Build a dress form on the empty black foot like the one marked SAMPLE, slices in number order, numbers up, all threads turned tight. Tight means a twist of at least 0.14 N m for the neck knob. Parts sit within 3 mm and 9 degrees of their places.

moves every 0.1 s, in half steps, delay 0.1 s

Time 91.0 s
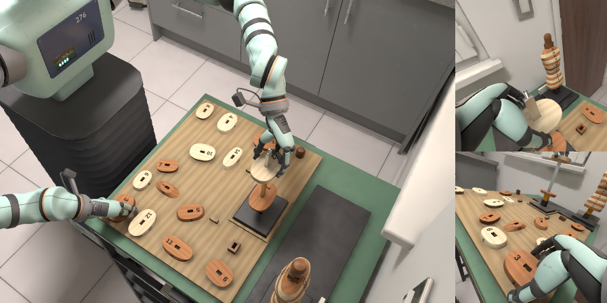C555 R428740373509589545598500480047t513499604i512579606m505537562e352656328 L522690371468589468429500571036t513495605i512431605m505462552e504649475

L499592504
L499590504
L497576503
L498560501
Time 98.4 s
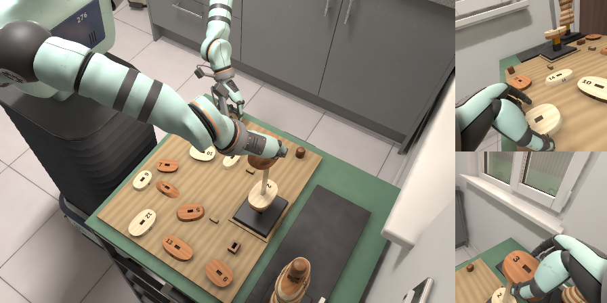C555 R520667368515589543594501467034t513507605i513570605m505537554e422604370 L500738446476589461415500553045t513500605i513421605m505464562e490671544

R502516511500498500500
R499522504 L498500500
R498528500 L498498500
R496538499
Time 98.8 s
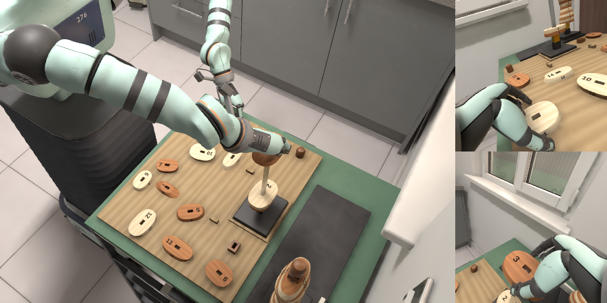C555 R521671371514589544595501469034t513507605i513570605m505537554e425607371 L500740446476589461415500553045t513500605i513421605m505464562e490673544

R496552499
R496570499
R496582499
R498588501
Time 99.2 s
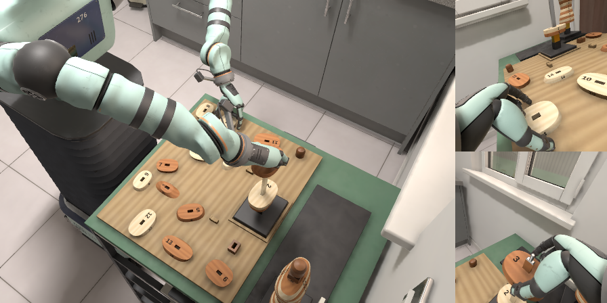C555 R521683371513589544595501469034t513507605i513570605m505537554e427613368 L500740446476589461415500553045t513500605i513421605m505464562e490673544

R496590501
R496588499
R496580499
R496566501
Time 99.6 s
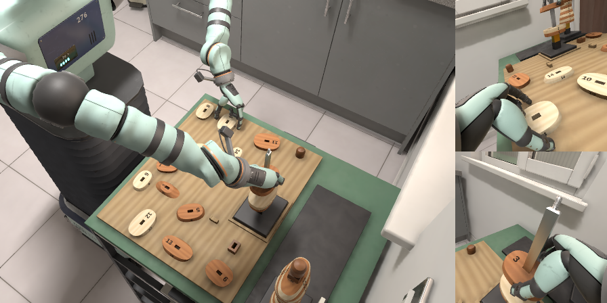C555 R521704371513589544595501469034t513507605i513570605m505537554e430627364 L500740446476589461415500553045t513500605i513421605m505464562e490673544

R496544501
R496524499
R496510499
hold
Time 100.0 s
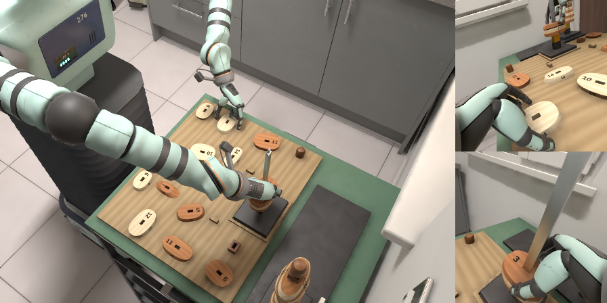C555 R521715371513589544595501469034t513507605i513570605m505537554e431636363 L500740446476589461415500553045t513500605i513421605m505464562e490673544

hold
Rt501512499i501488499m500501499 Lt500497500i500503500
Rt500504500i500497500m500500499 Lt500496500i500505500
Rt500499500i500501500m500499500 Lt500496500
Rt500499500i500501500m500499501 Lt500496500i500505500
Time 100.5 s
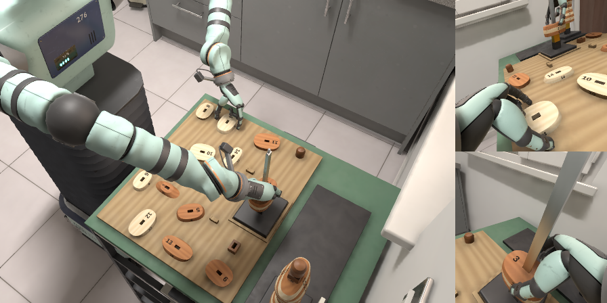C555 R521715371514589544595501469035t514506605i513571605m505538553e431637363 L500740446476589461415500553042t513498605i513424605m505464562e490673544

Rt500498500i500502500 Lt500496500i500505500
Rt500498500i500502500 Li500505500
Rt500495500i500506500m500500502 Lt500496500i500505500
Rm500500505 Lt500496500i500505500
